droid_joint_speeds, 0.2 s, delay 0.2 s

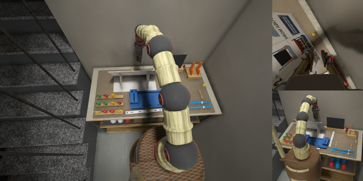R joints -3 55 13 51 -1 60 -52, 821 41 208, -1 -1 -100, 82 -57 0, 28. Torso joints 321. Base. Camera 48 183 1034, 47 -7 -88, -14 -99 0

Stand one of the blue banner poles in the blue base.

[0.00, 0.28, 0.04, -0.14, 0.00, -0.18, 0.00, 0.79, 0.000, 0.000, 0.000, 0.00]
